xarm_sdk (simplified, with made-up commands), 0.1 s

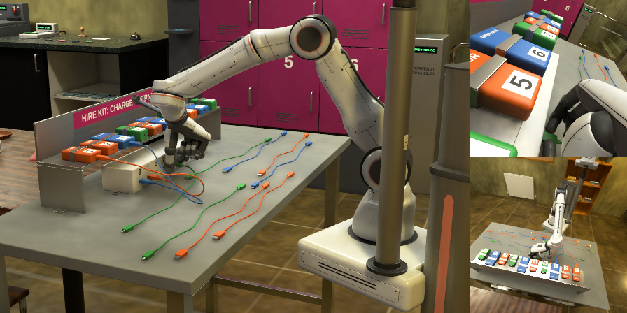R 667 172 843, 22 6 -97, 27 -96 1, 1, tips 21 51 154, 27 82 158, 9 64 89, -14 61 79, -31 60 72. Base. Camera -793 1290 1401, 71 -65 -28, -68 -73 0
arm.set_servo_cartesian([667.4, 171.8, 842.6, 179.7, -13.2, 15.7])
arm.set_gripper_position(7)
arm.move_thumb(21.2, 50.7, 154.1)
arm.move_index(26.5, 82.3, 157.5)
arm.move_middle(9.2, 63.9, 89.0)
arm.move_ring(-14.2, 61.4, 78.8)
arm.move_little(-31.3, 60.0, 71.5)
base.move(0.0, 0.0, 0.0)

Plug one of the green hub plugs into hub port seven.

arm.set_servo_cartesian([672.6, 174.5, 842.8, 179.7, -13.6, 15.0])
arm.set_gripper_position(0)
arm.move_thumb(28.6, 75.0, 141.3)
arm.move_index(31.2, 56.6, 140.9)
arm.move_middle(9.2, 63.9, 89.1)
arm.move_ring(-14.3, 61.5, 78.4)
arm.move_little(-30.8, 59.8, 71.5)
